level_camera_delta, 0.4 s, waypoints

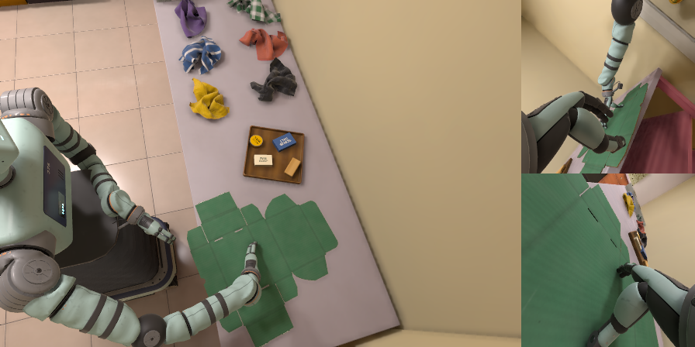R 97 1183 172, 29 96 2, -2 -2 100, 81, tips 9 -31 89, 17 111 89, 3 110 91. L -209 1104 241, 52 81 -27, -72 59 37, 36, tips 13 -15 104, 18 -64 105, 4 -63 105. Base. Camera 1180, 9 91 41, 99 -10 0

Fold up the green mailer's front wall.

R443506531501514526500t507500501i503497503m500499500 L500500500500500500501t500500500i500500500m500500500 B500500500
